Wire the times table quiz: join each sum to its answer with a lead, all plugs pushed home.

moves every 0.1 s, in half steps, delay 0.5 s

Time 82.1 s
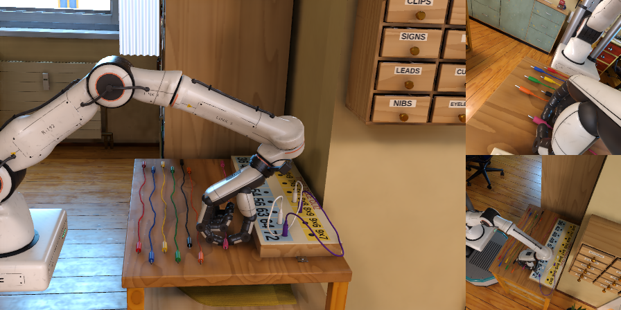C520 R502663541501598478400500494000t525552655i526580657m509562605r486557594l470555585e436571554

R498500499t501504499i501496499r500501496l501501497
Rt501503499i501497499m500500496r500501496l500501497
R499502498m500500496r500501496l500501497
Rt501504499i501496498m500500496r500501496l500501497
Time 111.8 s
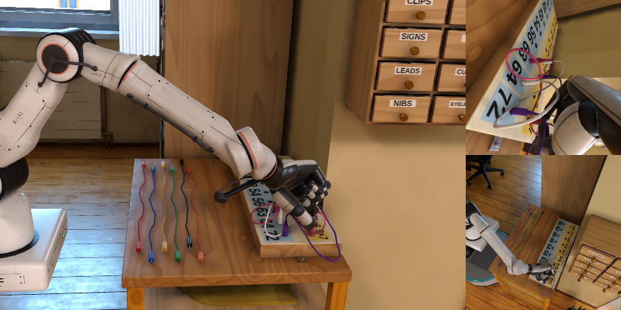C520 R554646541566574485522500598000t524553654i526582656m509562600r486558590l470555581e416554538

R477432502530522526500r500499501
R478442496535528534500m500501501
R477456494536530536500
R475468492535534540500
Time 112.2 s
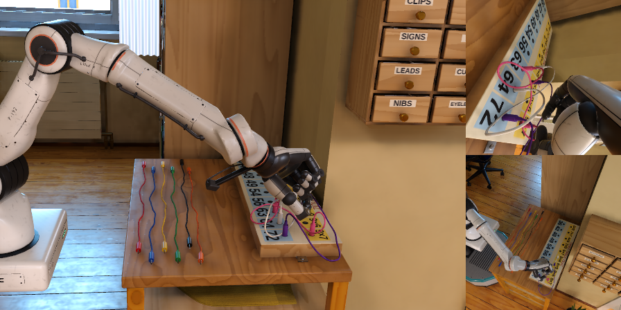C520 R549638542565575486524497597004t525548655i525585657m509561603r486558593l470555584e410551539

R476480490534536544500
R476490490532538545500
R478496488530540545500
R480498489527542546500
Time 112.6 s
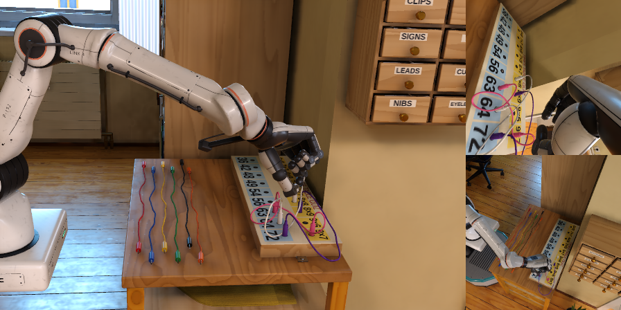C520 R542625543546588494543484589003t525549655i525585657m509562605r486557594l469556585e405548540

R480502489527544548500
R480502491524548550500
R480504489522550549500
R482504489520552549500
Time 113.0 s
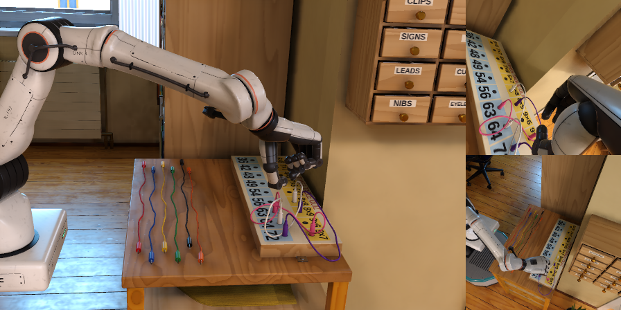C520 R536622541515598509571483568003t525549655i525585657m509562605r486557594l469556585e407549538

R482506489518554550500
R480504489514556549500
R478506488512558551500
R478504490508560548500
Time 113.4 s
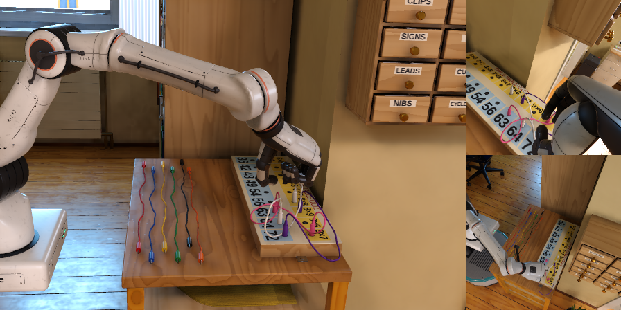C520 R530622540485595529593504536003t525549655i525585657m509562605r486557594l469556585e412552536

R477506492506562547500
R475504492504562547500
R473504491500564548500
R473502493496566547500
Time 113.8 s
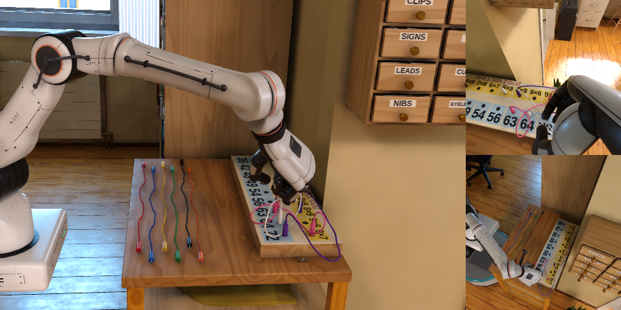C520 R525623538468580551592538498003t525549655i525585657m509562605r486557594l469556585e415555534

R470502496495566544500
R468502496491568543500
R468502498487568542500
R469500500484566539500
